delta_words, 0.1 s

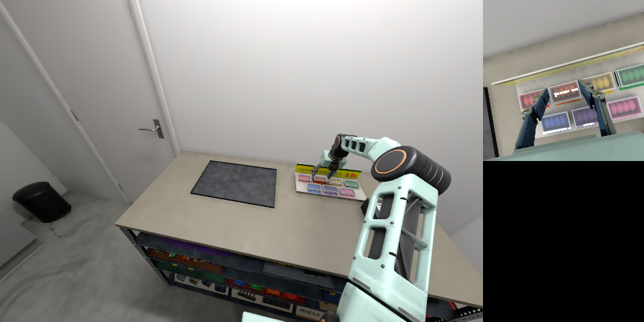R 449 601 677, 6 94 34, 98 1 -19, 71. Base. Camera 666, 0 60 80, 100 0 0

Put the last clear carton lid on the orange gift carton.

R down 2 close 3 B500500500
